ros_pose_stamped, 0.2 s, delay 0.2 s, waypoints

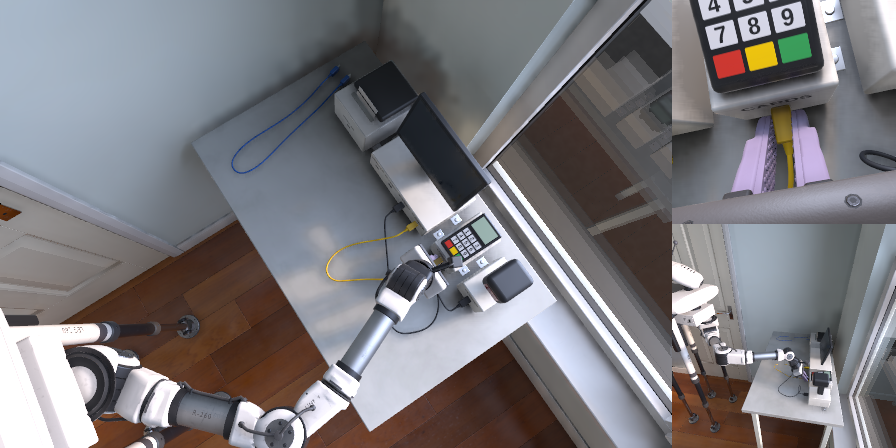R 963 -93 49, 53 6 -84, 10 -100 -1, 14. Base. Camera 685 -113 1182, 9 19 -98, 89 -46 0
pose: {position: {x: 0.9628, y: -0.0931, z: 0.0493}, orientation: {x: -0.959, y: -0.046, z: -0.279, w: 0.017}}
gripper: {position: 0.0139}
base: {forward: 0.0000, left: 0.0000, turn_left: 0.000}

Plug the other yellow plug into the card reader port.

pose: {position: {x: 0.9627, y: -0.0931, z: 0.0494}, orientation: {x: -0.959, y: -0.045, z: -0.278, w: 0.017}}
gripper: {position: 0.0299}
base: {forward: 0.0000, left: 0.0002, turn_left: 0.000}
